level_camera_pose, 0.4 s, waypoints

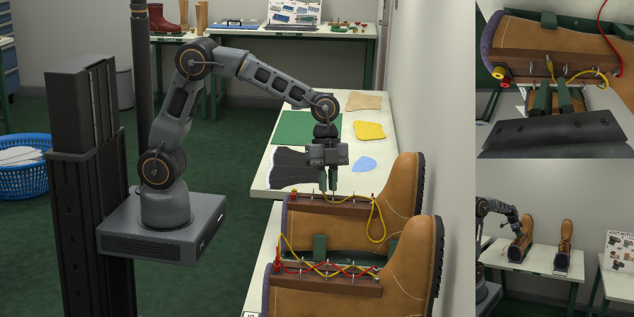R 219 613 1392, 4 95 -31, 99 0 12, 13. Base. Camera 799, 0 36 93, 100 0 0
R555653598504595469599500512013 B500500500

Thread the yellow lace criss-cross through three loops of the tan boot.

R554656600507586450599499513013
